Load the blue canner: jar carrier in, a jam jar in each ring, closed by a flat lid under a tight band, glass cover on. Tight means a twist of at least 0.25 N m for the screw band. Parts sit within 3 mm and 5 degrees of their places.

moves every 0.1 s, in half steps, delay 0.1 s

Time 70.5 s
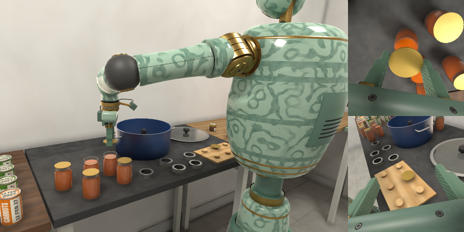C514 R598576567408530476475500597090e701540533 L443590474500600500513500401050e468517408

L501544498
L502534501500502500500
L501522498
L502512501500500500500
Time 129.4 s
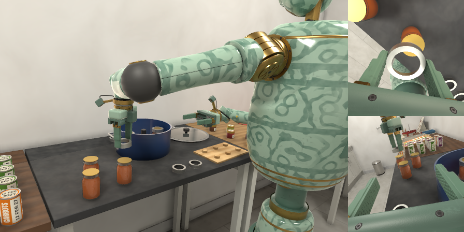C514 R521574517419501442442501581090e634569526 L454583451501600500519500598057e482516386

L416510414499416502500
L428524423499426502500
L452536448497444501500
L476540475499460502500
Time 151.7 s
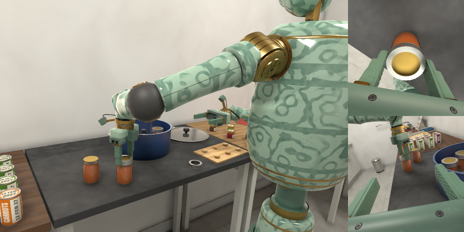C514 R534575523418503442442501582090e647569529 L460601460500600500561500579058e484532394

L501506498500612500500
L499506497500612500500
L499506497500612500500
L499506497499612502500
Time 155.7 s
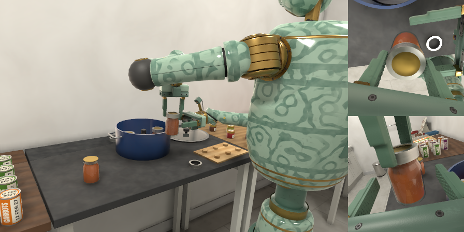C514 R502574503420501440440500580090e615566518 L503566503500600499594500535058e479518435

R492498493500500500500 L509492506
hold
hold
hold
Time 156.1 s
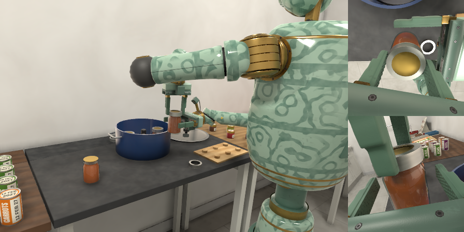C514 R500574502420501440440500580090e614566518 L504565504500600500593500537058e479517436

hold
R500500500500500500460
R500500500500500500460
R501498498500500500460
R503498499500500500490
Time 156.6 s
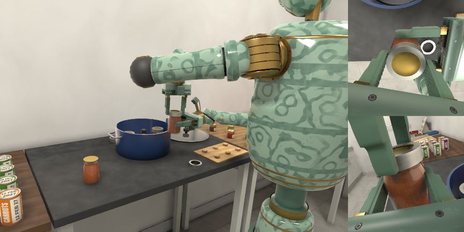C514 R500574502420501440440500580056e614566518 L504565504500600500593500537058e479517436

R503498499500500500490 L503498499500504500500
R500500500500500500490 L501500498500524500500
R500498500 L500500500500552500500
L500498500500578500500e504520500
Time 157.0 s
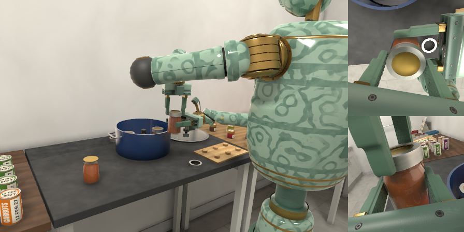C514 R500575502420501440440500580056e614566518 L504565504500600500598500518058e479518436

L501498498500594500500
L501500498500600500500
L500500500500602500500e509530504
L500500500498602499500
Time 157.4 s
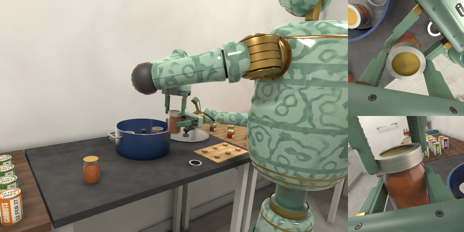C514 R500574502420502440440501580056e614566518 L504565504500600500585500447058e480524436

L500500500498602499500
R503498499 L500498500500602500500e512528503
L501498498500602500500
L500500500500602500500
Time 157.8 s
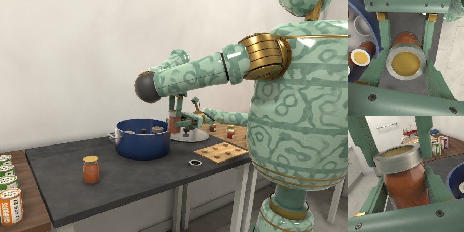C514 R500574502420501440440501580056e614565518 L504566504500600501523501403058e483530437

L500500500498602499500
L500500500498604499500e503506503
L502498501500604500500
L500498500499602502500e499500502
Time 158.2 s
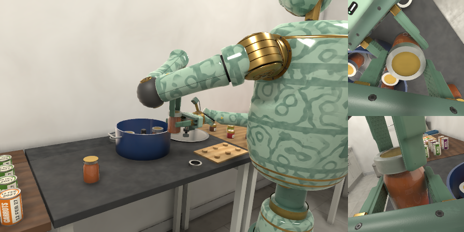C514 R500575502420501441441501580056e614566518 L504566504501600500448500414058e484533438

L502498501499602502500e497494501
L500498500500602500500e498496499
L500498500500602500500e499498502
L502498501500602500500e497496501
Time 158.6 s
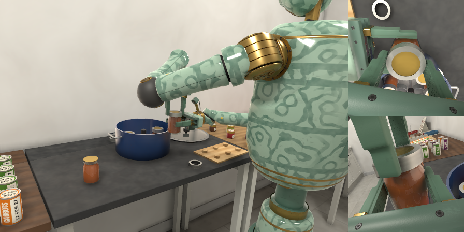C514 R500575502420501441441501580056e614566518 L504566504500600500403500475058e484533438

L502498501500602500500
L502498501500594500500e502500501
L502498501500580500500e498496499
L503498499500550500500
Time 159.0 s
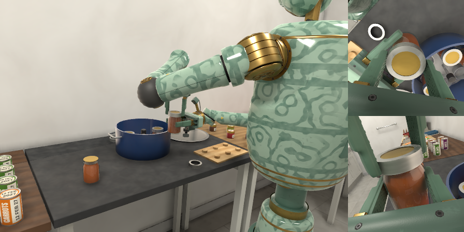C514 R500574502419501441441501581056e614566518 L504566504500600500409500543058e484532438

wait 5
R503496499
hold
hold
R503496497499496502534
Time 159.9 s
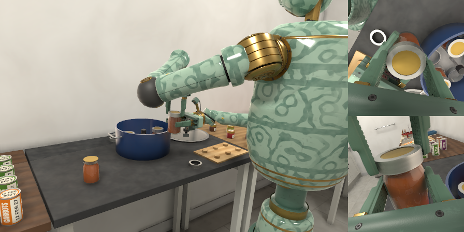C514 R500575502419501442442500581056e615566518 L504566504500600500412500548057e484533438

hold
hold
L500496500
R504500502
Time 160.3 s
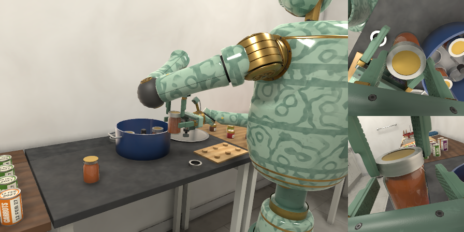C514 R500574502420500441441500580090e615566518 L504566504500600500413500550057e484533438

R520500515
R542500530
R572498551500500500500
R597498565501500498500 L501496503500498500500
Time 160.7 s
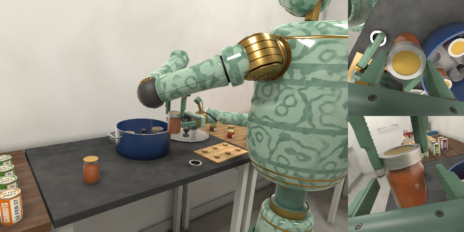C514 R506574506420501441441500580090e623568522 L504566504500600500413500550057e484533438

R614500570501502498500 L491496516500486500500
R620500566502502496500 L479494535500468500500
R623500563503504497500 L464490561500448500500
R620500555504504495500 L451490584500434500500
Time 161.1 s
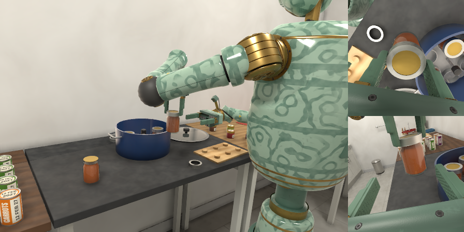C514 R531574521418504443443500582090e648569530 L500566510501600499406501534057e485530444

R597500543502504496500e589490508 L444494596500424500500
R570500530501502498500e560492501 L445504594499418502500
R543500517501502498500 L455526573501414503500
R524500510 L470548548501414503500
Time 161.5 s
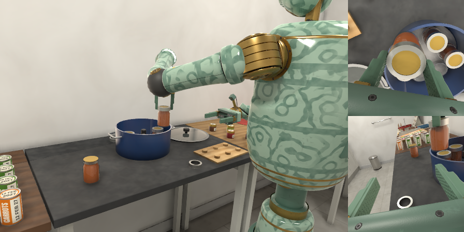C514 R550574530417507445445500584090e663567531 L489567530502600498403501476057e493526461

R512500503 L485572522502422501500
L498588506502430501500
L501578498500446500500
L501554498500464500500
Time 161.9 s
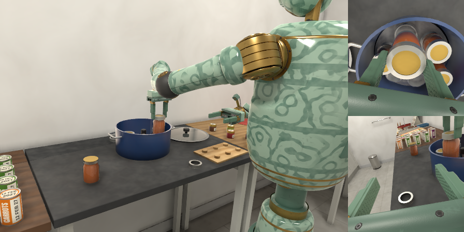C514 R552575531416507446446501584090e664567531 L486584534502600499430501428057e497532463

L502532501500482500500
L503518499
R501498498 L501506498
L501500498
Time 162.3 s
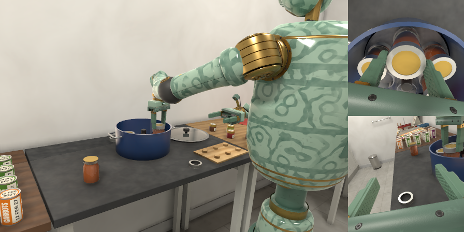C514 R552575531416507446445501584090e664567531 L486590534502600499439501421057e499534463

hold
hold
L502520501501500503500
L503540499503500503500
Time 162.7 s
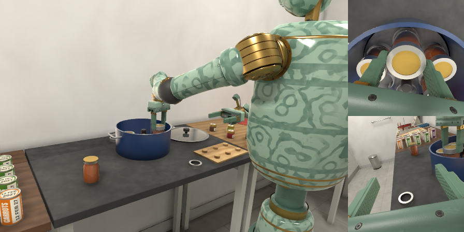C514 R552574531416507446445501584090e664567531 L486592534501600500439501421057e499535463

L501542498503500503500
L499530497
L501518498
L501510498
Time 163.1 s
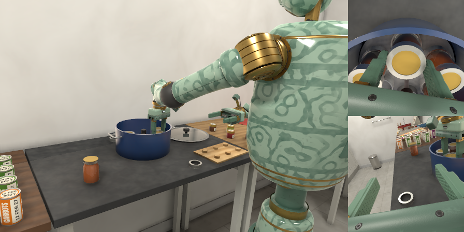C514 R552574531416507446445501584090e664567531 L486600534500600501439501420057e501538463

L502502501
hold
hold
hold
L501500498500500500513
